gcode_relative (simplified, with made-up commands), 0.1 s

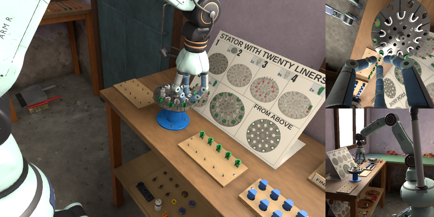R 467 -65 156, 0 0 -100, 100 -2 0, 19, tips 0 -17 147, 16 9 147, -15 8 147. Base. Camera 16 -510 568, 50 62 -60, 81 -59 7

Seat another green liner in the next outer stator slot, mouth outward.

G91 G1 X10.2 Y-16.9 Z-10.4 A0.1 B0.1 C0.6 S18.8
